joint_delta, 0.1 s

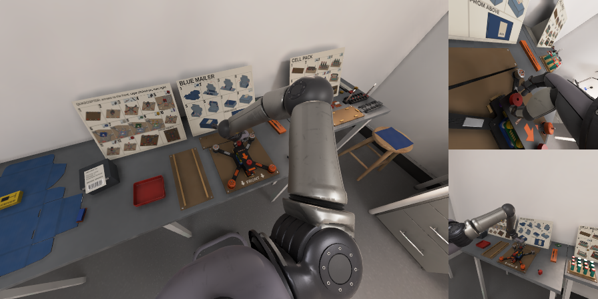R joints 117 31 25 99 78 63 -42, 510 -269 76, 0 0 -100, 31 -95 0, 31, tips 12 17 104, 20 62 105, 5 61 105, -8 34 55. Torso joints 813. Base. Head -22 55. Camera 118 -28 665, 53 -21 -82, -38 -93 0

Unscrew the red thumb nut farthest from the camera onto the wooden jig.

R406445573292756670646501t500500500i501500500m500500500r500500499 B500500500
